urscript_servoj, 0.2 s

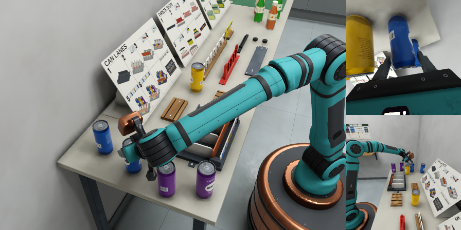R joints -25 17 91 -51 69 97, 845 189 113, 45 -60 -67, 80 60 0, 71. Camera 695 858 861, 2 -74 -67, -100 -2 -1
servoj([-0.4396, 0.2985, 1.5898, -0.8942, 1.2096, 1.6860])
rq_move(91)

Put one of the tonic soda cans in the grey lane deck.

servoj([-0.4402, 0.3000, 1.5884, -0.8942, 1.2116, 1.6846])
rq_move(146)
